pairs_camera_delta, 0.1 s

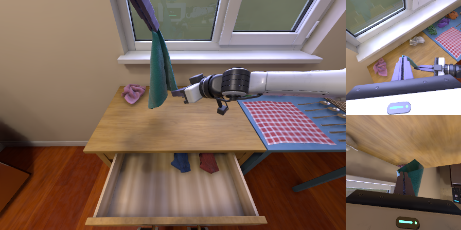R 11 -94 514, -56 -6 83, -75 47 -47, 3. L -60 -276 367, 30 14 94, 88 34 -33, 4. Base. Head 0 45. Camera 1289, 0 -71 -71

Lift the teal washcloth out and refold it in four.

R: position x=+2 y=-1 z=+0 rotation rx=-0.2 ry=+0.0 rz=+0.0 grip=-2 | L: position x=+0 y=+0 z=+0 rotation rx=-0.2 ry=+0.0 rz=+0.1 grip=-4 | base forward=+0 left=+0 turn_left=+0.0
